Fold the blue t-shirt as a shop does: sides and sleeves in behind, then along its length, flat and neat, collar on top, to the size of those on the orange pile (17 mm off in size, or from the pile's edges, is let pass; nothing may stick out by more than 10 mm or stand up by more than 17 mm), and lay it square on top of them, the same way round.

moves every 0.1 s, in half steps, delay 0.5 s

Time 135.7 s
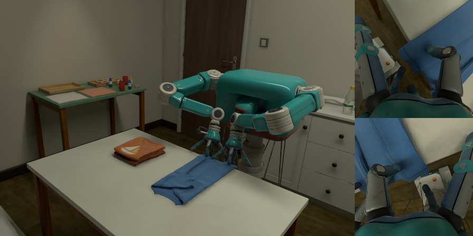C519 R543660574480588456537548580056t500465623i596500608m500535623r405500610e487592618 L567660553480588456463452420056t500535623i594500610m500465624r408500612e600589512

Rt500498501r494500495 L502498501505500497500i503500497r497500497
R501496502502500499500i501500499m500504501r497500497 L501498502504500499500
R501496502502500499500i501500500r498500498 L501498502502500499500
R499498502502500499500
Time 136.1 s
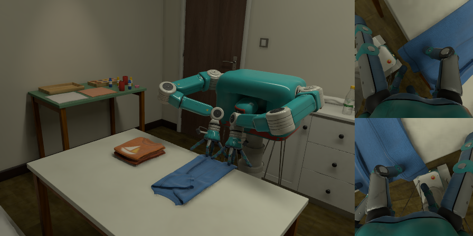C519 R543660575482590460537544581044t500470623i595500609m500528623r407500611e487591618 L566660554482590459462456419045t500530623i593500611m500471622r408500612e602589511

R499498502
hold
hold
hold
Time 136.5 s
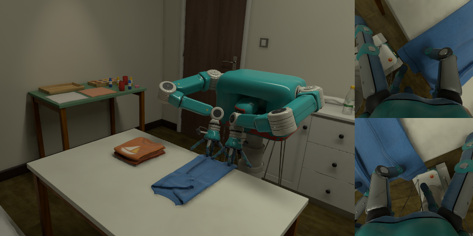C519 R544660575482591462538542583045t500471623i596500608m500529623r404500609e487591618 L566660554483591463462459417045t500530623i593500611m500471623r408500612e603589510

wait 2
L500498500
R502500501 L500500500
R500502500 L500502500
R500502500 L500502500
R500502500 L501502498
R501502498
L501502498r496500496
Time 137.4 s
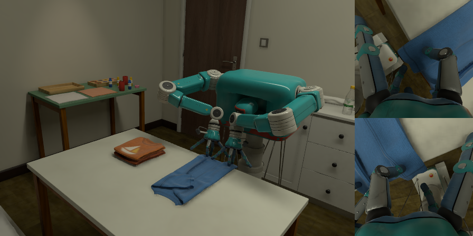C519 R543660575483591463538541583045t500471623i597500608m500530623r404500609e486590618 L566660554483591463462459417046t500530624i593500611m500471623r409500613e603589510

R500502500 Lr495500495
Rt500499501 Lr494500495
Lt500501500r494500494
Lr494500494
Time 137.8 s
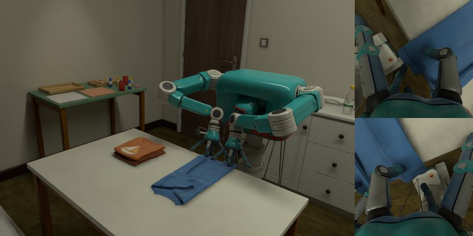C519 R543661575483591463538541583045t500471623i597500608m500530623r404500609e486591618 L566661553483591463462459417046t500530623i593500611m500471623r408500613e603590510

Lr497500497
hold
Rt500499500
L500500500502500501500r498500498
